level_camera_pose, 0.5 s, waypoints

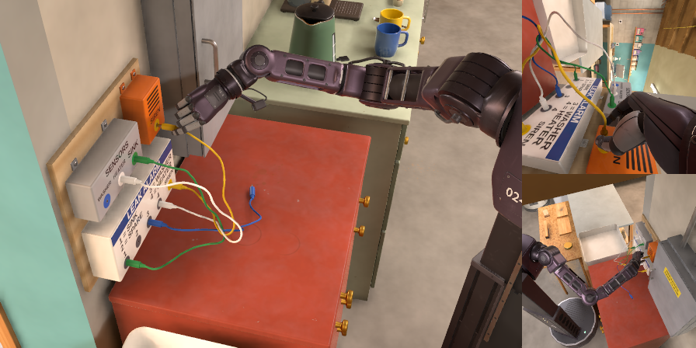R -161 721 964, -78 62 8, -24 -17 -96, 11, tips 13 23 104, 13 56 105, 6 36 60, -9 34 53, -18 33 47. Base. Camera 991, 0 66 75, 100 0 0
R460680491422562508476483404011t500500500i500500500m500500500r500500500l500500500 B500500500

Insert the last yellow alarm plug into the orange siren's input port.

R460681491420560509475482405009t500502500i500497500m500500503r500500502l501500503
